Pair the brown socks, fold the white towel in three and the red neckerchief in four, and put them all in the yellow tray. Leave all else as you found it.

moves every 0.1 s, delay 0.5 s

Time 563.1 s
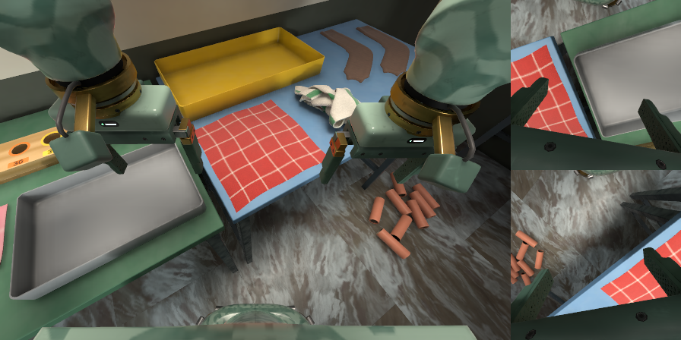C556 R543567292500600500400500500110e614521284 L463563295500600500400500500110e391519287

hold
L500500499
L501500498499499499500
R500499499 L504500497498498497500
R500499499 L507501495497498495500e499502499
L509502493496497494500e496502498
L511501490495495492500e495504497
L514501488493493490500e494507497
L517500486491491488500e493507496
L520498484488489486500e493511496
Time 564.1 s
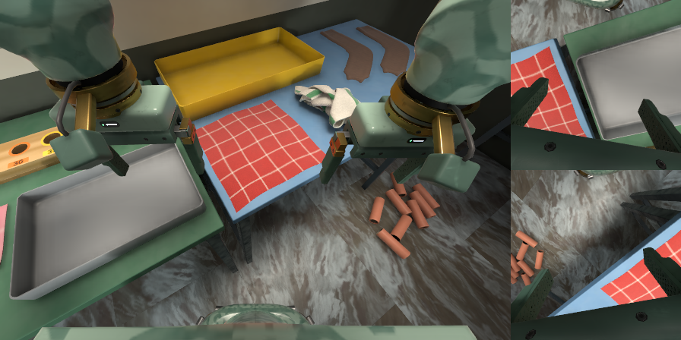C556 R543567292500600500400500500110e614521284 L464564294503600498400503498110e391520287

L523494482486487484500e493512495
L526490481483485483500e491511494
L527486480480483482500e491511493
L528481481477481481500e491512492
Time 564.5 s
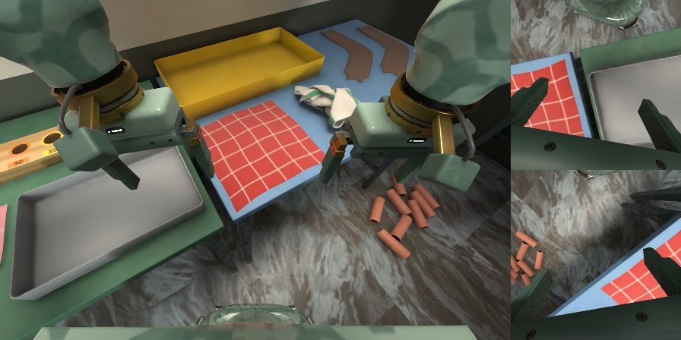C556 R543567292500600500400500500110e614521284 L469564290516598490402515490110e389521286

L529474484473478480500e488514490
L529467488470476480500e489514490
L528461493466474480500e489514489
L524456501461473480500e489514488
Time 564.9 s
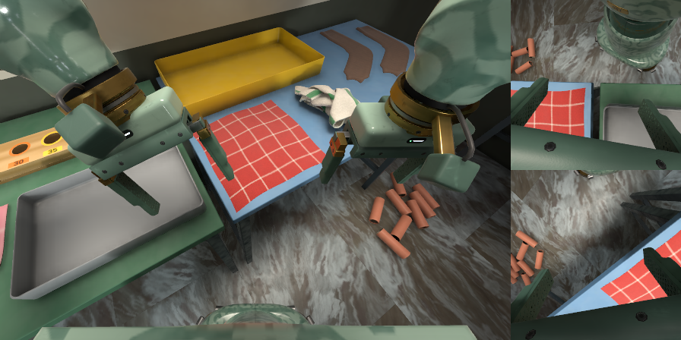C556 R543567292500600500400500500110e614522284 L479562283541588476411531466110e386525284

L520453511457472480500e488514487
L514452522453471480500e488515486
L507454533451470481500e489514485
L499457544448470480500e489513484
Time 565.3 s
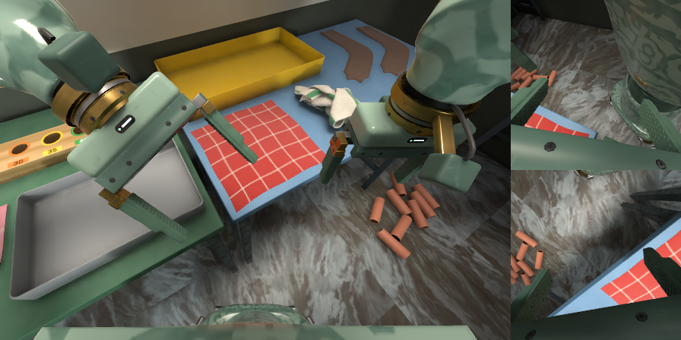C556 R543567292500600500400500500110e614521284 L491550277572560465438531428110e382530281

L492461555446470479500
L487468565446471478500
L483474571448473477500
L479483572450474478500
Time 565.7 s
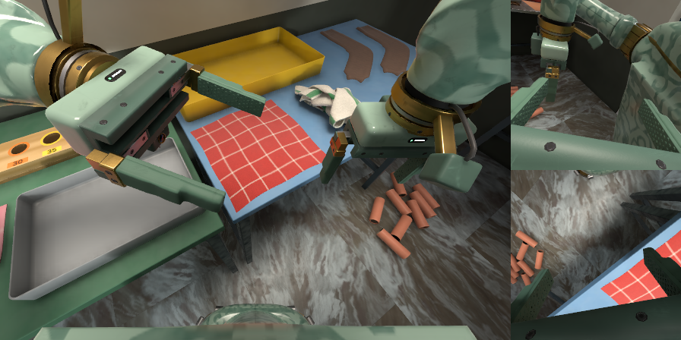C556 R543567292500600500400500500110e614521283 L499531283596516476478487403110e378535276

L476493570452475480500e505505507
L474505565453476481500
L473519558453477483500
L472528549454477485500e508503509
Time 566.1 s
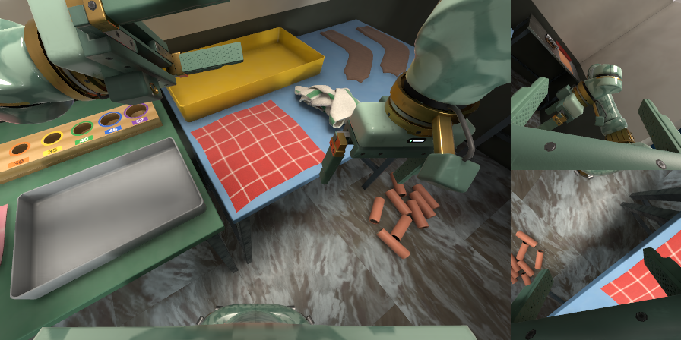C556 R543567292500600500400500500110e614521284 L495517307597484518500424435110e375539271

L473537538455478488500e508504509
L475544526456479491500e508504509
L478546515458481493500e508502509
L480546504460483495500e507502508
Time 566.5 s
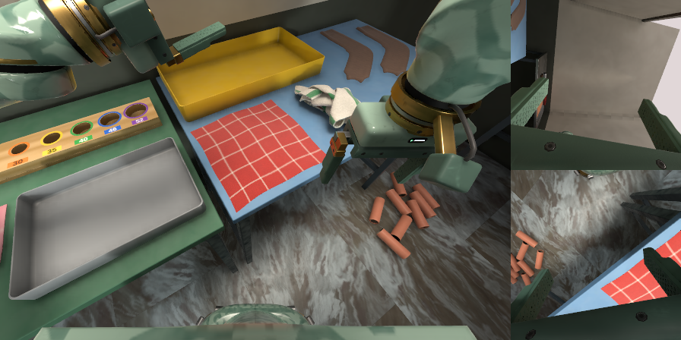C556 R543567292500600500400500500110e614521283 L485516335578486561486401496110e376541273

L482544495462485497500e507502508
L483541488464486500500e507502508
L485537481467488502500e507501508
L487531477470490503500e506501507
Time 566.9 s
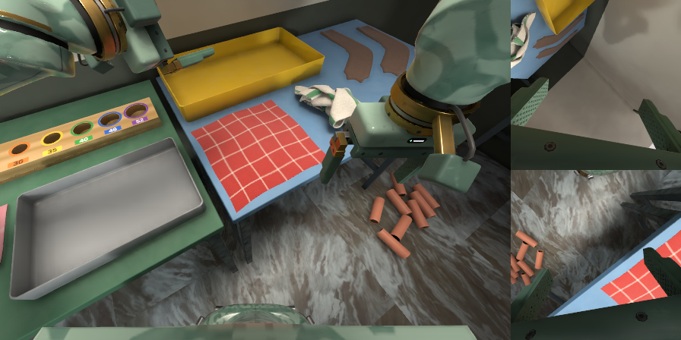C556 R543567292500600500400500500110e614521284 L474532349556522580463420548110e379543276

L488526475473493504500e506501506
L489521475476495505500e506501506
L490516475479496506500e506501506
L491512477482497506500e505501505
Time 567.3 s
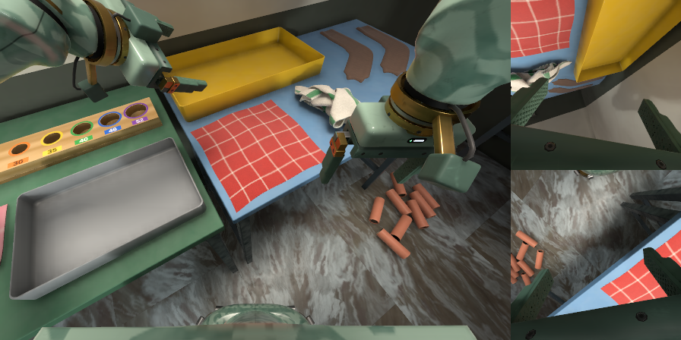C556 R543567292500600500400500500110e614521284 L466550346542560568448455572110e382544279

L492508479484498505500e505501504
L492506482486500505500e504501504
L493504485489500504500e504501504
L494503487491500504500e503501503
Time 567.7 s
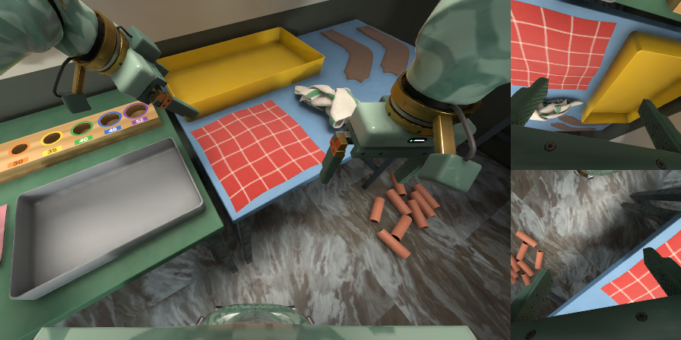C556 R543567292500600500400500500110e614521284 L462560336532584545442480579110e384544282

L496501489493501503500e503500503
L497500491494501502500e502500502
L497500494496501502500e501500501
L498500497e501500501
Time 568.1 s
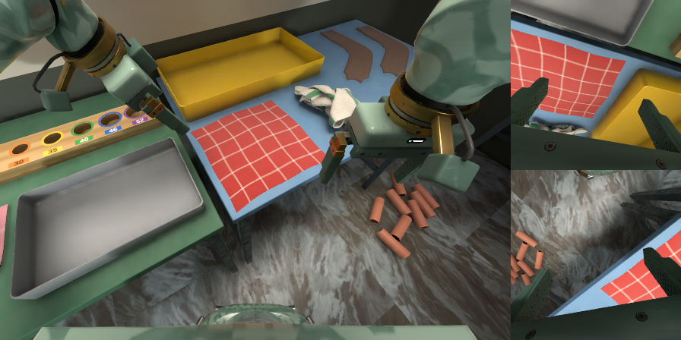C556 R543567292500600500400500500110e614521284 L458564328525593526441494581110e386545283

L499500498499500501500
hold
hold
hold
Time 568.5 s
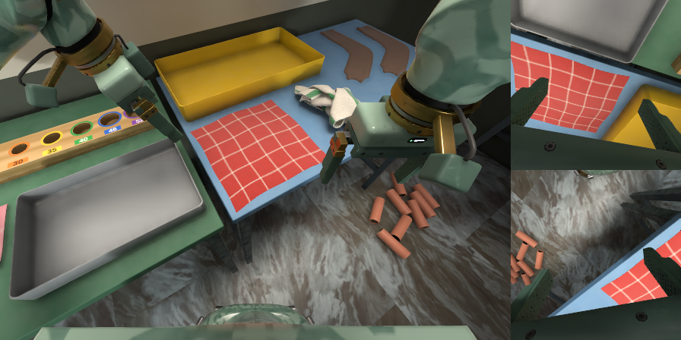C556 R543567292500600500400500500110e614521284 L456564324522596516442499581110e387545284

hold
hold
hold
R499500498499501501500
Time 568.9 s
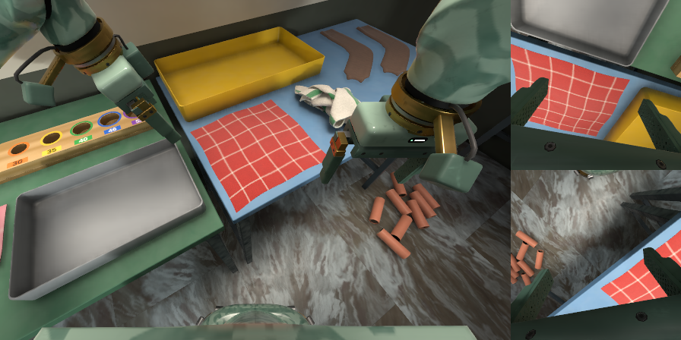C556 R543567292500600500400500500110e614521284 L456565323521597515442500582110e387545284

R498500496498503502500
R496500494496506503500e502503499
R495501493494508504500e502502498
R493501491493510506500e503505497
R491500489491513507500e506506496
R490498487489515508500e505505495
R488497486486518508500e507508495
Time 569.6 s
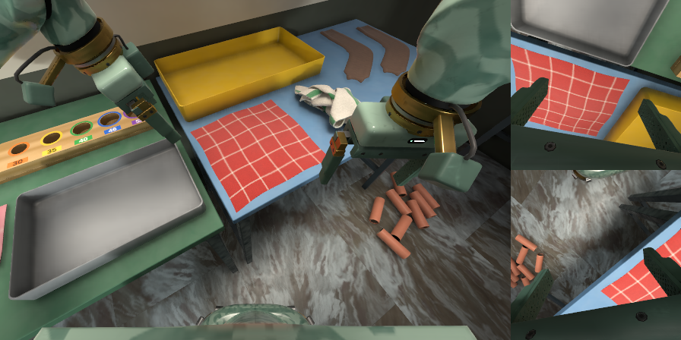C556 R542567291498600498400498503110e614522283 L456565323521597515442500582110e387545284

R486495485484520509500e506510495
R484493484481523509500e507510494
R482489484479525509500e507510493
R481485485476527509500e508511492 L500499499
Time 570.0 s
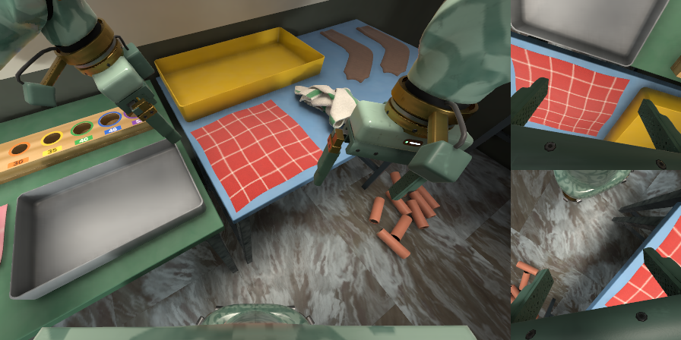C556 R539568287488599488403491520110e615524282 L456565323521597515442500582110e387545284

R480481487472529509500e509512491
R480477491468530508500e508512491
R480471495464532508500e508512489
R481467500460533507500e510512487
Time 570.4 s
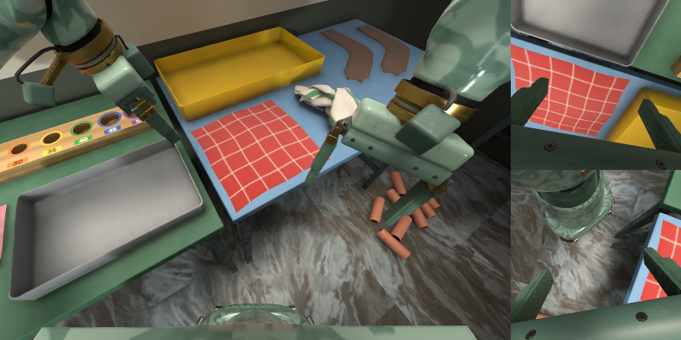C556 R533565281470591471415488551110e618527280 L456565323521597515442500582110e387545284

R483463507457534506500
R485460515452534506500
R489458523448532506500
R495458532443531507500
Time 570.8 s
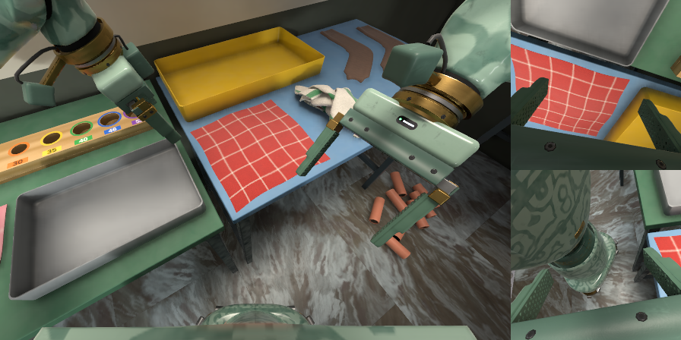C556 R524557277444569455445509583110e621532277 L456565323521597515442500582110e387545284

R502460542440530508500
R509465550436528509500
R517470557433526511500
R525478563432524514500e509508481
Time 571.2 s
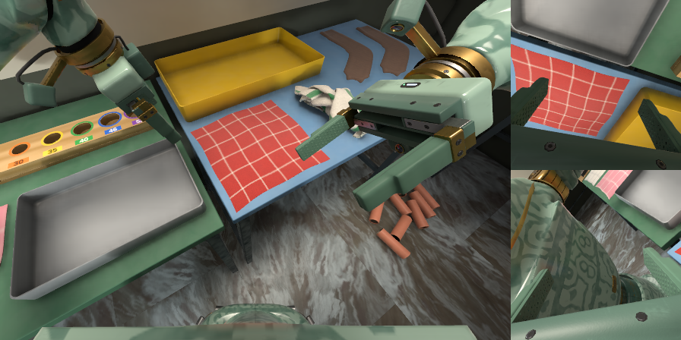C556 R517541281416533456483561578110e625536272 L456565323521597515442500582110e387545284

R533487567430522517500e508508481
R541499568429521521500e508506480
R548509567429520524500e508503479
R555521564431521527500e507502480
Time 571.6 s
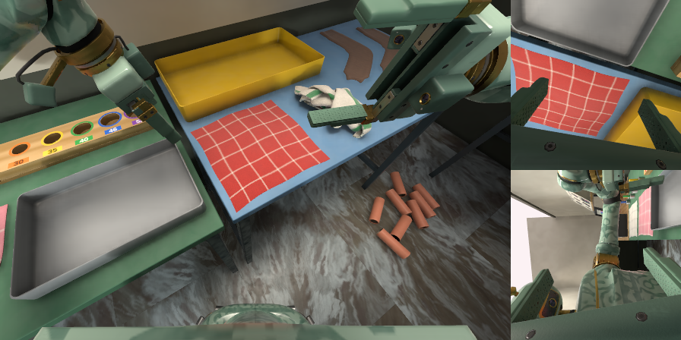C556 R519526299402494484493600506110e629540265 L456565323521597515442500582110e387545284

R561529560436524528500
R562534551446528523500
R557533538459528512500
R548529524470524501500e503498491
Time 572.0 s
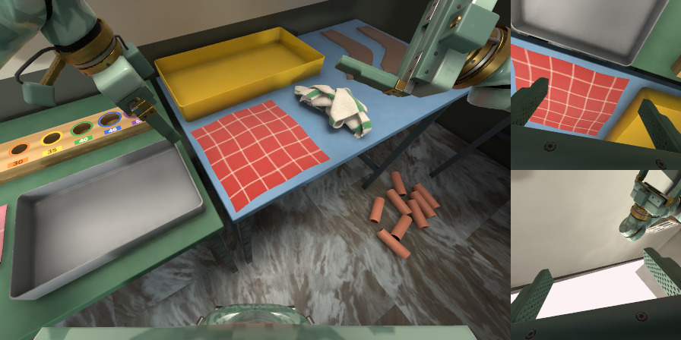C556 R534522327409476532460555427110e632542257 L456565323521597515442500582110e387545284

R542525513476521494500e502498494
R536527504477517491500e502497495
R533525495478514490500e501496496
R530525488477511489500e501497496
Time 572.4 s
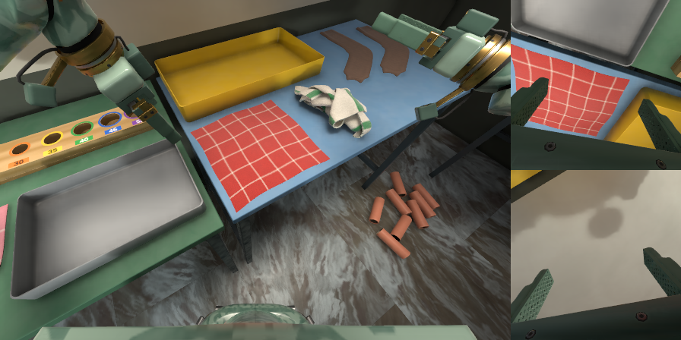C556 R559534350435494576429469437110e635542250 L456565323521597515442500582110e387545284

R526525481477508489500e501497496
R523523477478505489500e502497495
R520521473479503489500e501497497
R518516472480501490500e501498497
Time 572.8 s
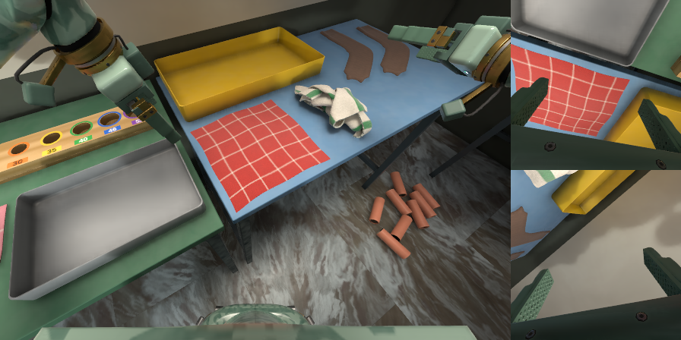C556 R576545354460527587413458473110e636540246 L456565323521597515442500582110e387545284

R516513470481499490500e500498499
R515511469483497490500e500498498
R514509470484496490500
R515507471485496491500
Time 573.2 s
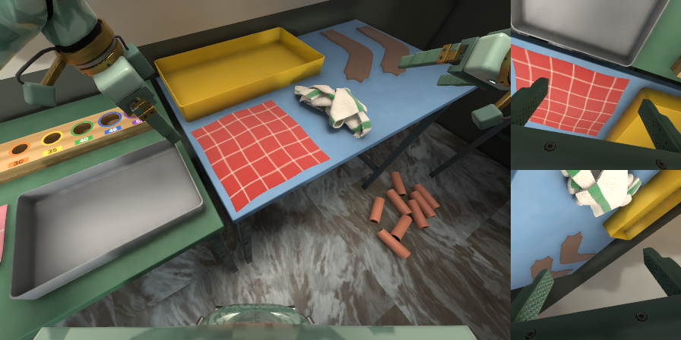C556 R586556347475559577406466495110e637539244 L456565323521597515442500582110e387545284

R516504473486497492500
R517504475487498492500
R518504478488498493500
R519503480489499493500
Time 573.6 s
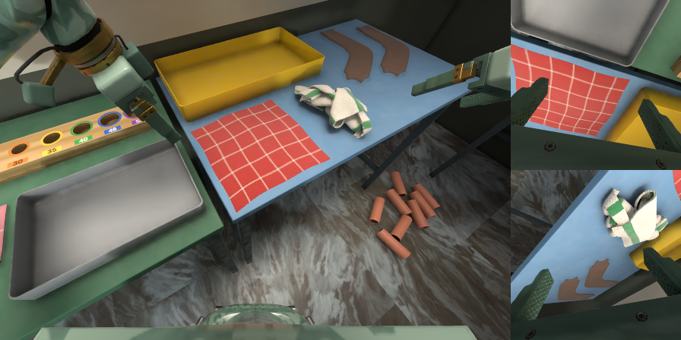C556 R593561334483579559402479500110e637538242 L456565323521597515442500582110e387545284

R518502482491499494500
R516501484493500495500
R513501487494500496500
R510501491495500497500
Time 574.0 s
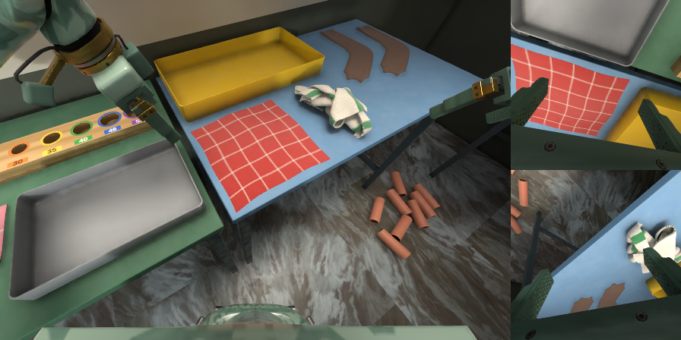C556 R599563323491591541400490500110e637536240 L456564323521597515442500582110e387545284

R506501494496500498500
R503500496
hold
hold
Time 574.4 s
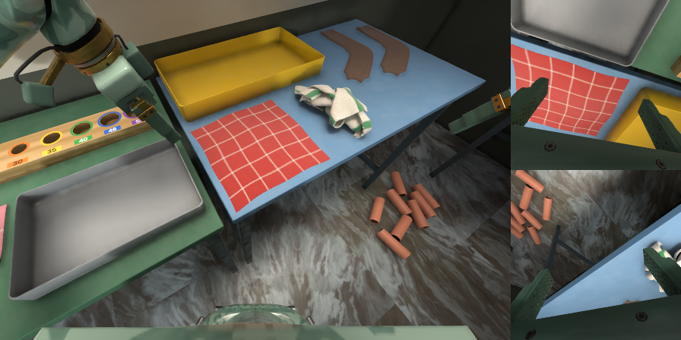C556 R606564316498595530400498500110e638534238 L456564323521597515442500582110e387545284

hold
hold
B501498501
B503495502
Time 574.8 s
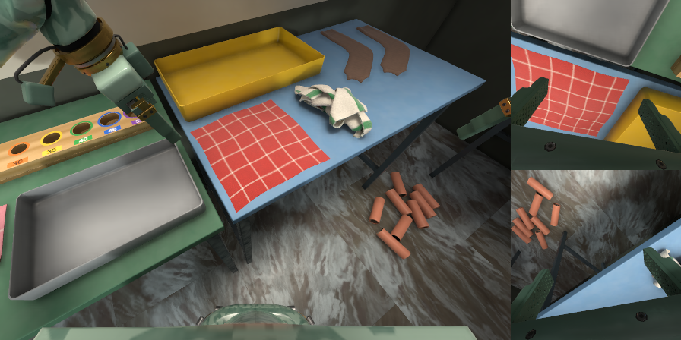C556 R609565314500597526400500500110e638534238 L456565323521597515442500582110e387545284

B505492503
B507489504
B509486505
B511483506
B513481507
B515478508
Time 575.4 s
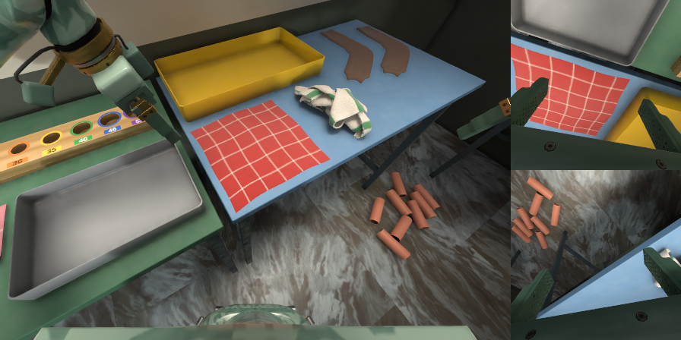C556 R609564314500597526400500500110e638534238 L456564323521597515442500582110e387545285

B516476509
B517473510
B519471510
B521469511
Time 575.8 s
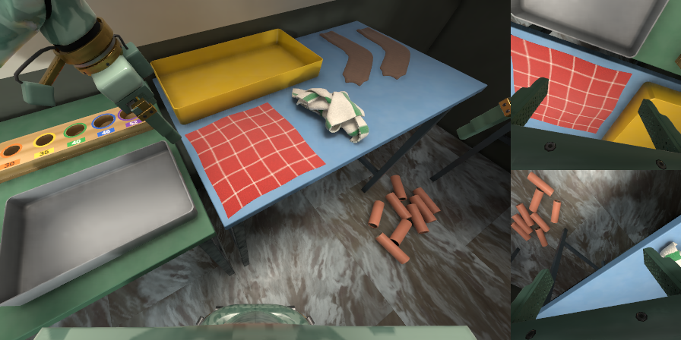C556 R609564314500597526400500500110e639533238 L456564323521597515442500582110e388545285

B522468512
B523466513
B524464513
B525462514
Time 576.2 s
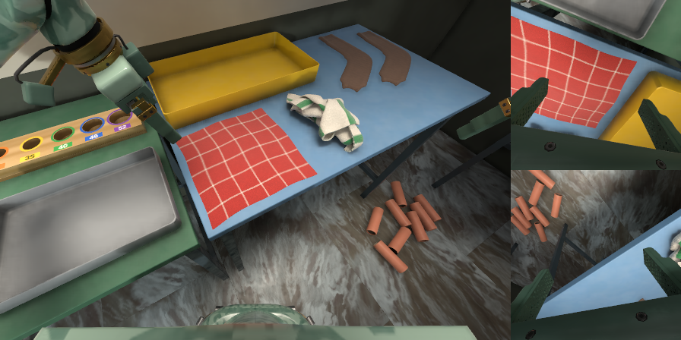C556 R609565314500597526400500500110e638533238 L456564323521597515442500582110e387545285

B526461514
B526460514
B527459515
B528459515
